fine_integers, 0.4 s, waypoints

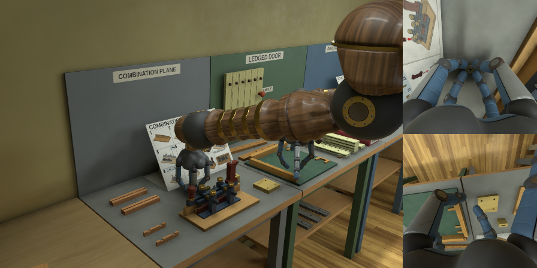R 629 -255 114, 0 0 -100, 72 69 0, 30, tips 0 -25 179, 147 0 157, 0 25 179, -146 0 157. L 847 102 19, 0 0 -100, -48 -88 0, 22, tips 0 20 179, 20 0 179, 0 -21 179, -21 0 179. Base. Camera -248 854 728, 76 -55 -33, -58 -81 1
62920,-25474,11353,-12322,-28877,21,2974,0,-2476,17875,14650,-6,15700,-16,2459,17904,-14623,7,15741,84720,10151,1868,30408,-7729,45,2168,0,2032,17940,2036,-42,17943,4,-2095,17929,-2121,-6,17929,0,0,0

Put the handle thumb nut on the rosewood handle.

62974,-25467,11315,-12319,-28874,36,2929,0,-2509,17874,14710,-6,15636,-16,2434,17905,-14576,4,15749,84473,10165,2282,30409,-7734,13,445,0,992,17383,556,-41,17185,-10,-646,17178,-619,-7,17152,9,8,1
